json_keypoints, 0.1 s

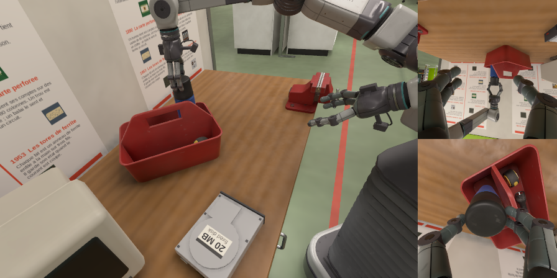R 639 -568 1118, 2 -1 -100, 37 93 0, 66, tips 0 -45 145, 12 39 147, -12 37 147. L 312 -234 1086, 50 -70 -50, 82 58 0, 93, tips 0 56 146, 12 -55 147, -12 -54 147. Camera 711 165 1450, -14 -75 -65, -95 29 -12
{"right": {"points": [637.6, -566.8, 1237.6, 623.4, -607.8, 1117.7, 655.5, -527.6, 1117.6], "thumb": [0.0, -45.4, 145.3], "index": [11.5, 38.7, 146.6], "middle": [-11.5, 37.4, 146.6]}, "left": {"points": [252.4, -149.6, 1146.6, 358.5, -201.5, 1086.2, 266.0, -266.9, 1086.0], "thumb": [0.0, 55.9, 145.6], "index": [11.5, -54.5, 146.9], "middle": [-11.5, -54.5, 146.9]}}

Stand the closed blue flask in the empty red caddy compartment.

{"right": {"points": [637.1, -566.3, 1232.8, 622.1, -608.1, 1112.9, 654.9, -526.2, 1112.7], "thumb": [0.0, -46.4, 145.3], "index": [11.5, 40.7, 146.6], "middle": [-11.5, 39.4, 146.6]}, "left": {"points": [252.8, -150.0, 1146.6, 359.1, -201.7, 1086.2, 266.2, -267.4, 1086.0], "thumb": [0.0, 55.9, 145.5], "index": [11.5, -55.7, 146.7], "middle": [-11.5, -54.8, 146.9]}}
